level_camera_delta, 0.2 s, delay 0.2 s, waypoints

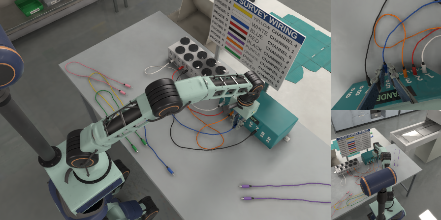R 284 1076 627, 0 100 0, -63 0 78, 10. Base. Camera 1134, -2 84 55, 100 2 0

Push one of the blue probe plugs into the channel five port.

R504501504500500499490 B500500500
